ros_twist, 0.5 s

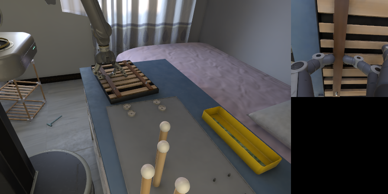R 457 306 824, 5 1 -100, 97 22 5, 18, tips 0 -24 159, 30 111 167, 0 18 160, -30 110 168. Base. Camera 406 -676 1366, 25 78 -57, 96 -25 7

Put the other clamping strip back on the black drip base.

twist: {linear: {x: -0.002, y: 0.002, z: -0.004}, angular: {x: 0.00, y: 0.00, z: 0.00}}
gripper: {position: 0.003}
thumb: {thumb_x: 0.000, thumb_y: 0.000, thumb_z: 0.000}
index: {index_x: 0.000, index_y: 0.000, index_z: 0.000}
middle: {middle_x: 0.000, middle_y: 0.000, middle_z: 0.000}
ring: {ring_x: 0.000, ring_y: 0.000, ring_z: 0.000}
cmd_vel: {linear: {x: 0.000, y: 0.000}, angular: {z: 0.000}}
